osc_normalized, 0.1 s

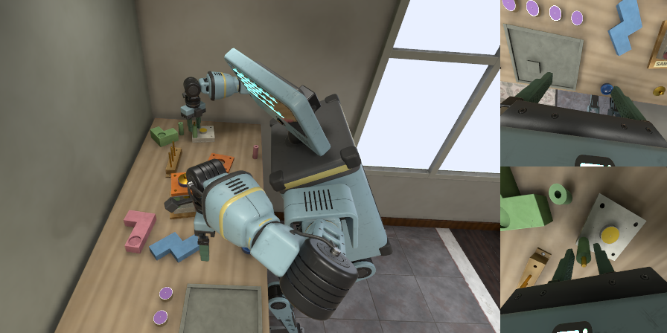R 556 -453 900, 0 1 -100, -64 -77 0, 37. L 365 296 1058, 0 0 -100, 0 -100 0, 110. Base. Camera 275 786 1717, 0 -77 -64, -100 -5 7

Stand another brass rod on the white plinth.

[0.002, 0.009, 0.118, 0.000, 0.000, 0.000, 0.33, 0.000, 0.000, 0.000, 0.000, 0.000, 0.000, -1.00, 0.000, 0.000, 0.000]
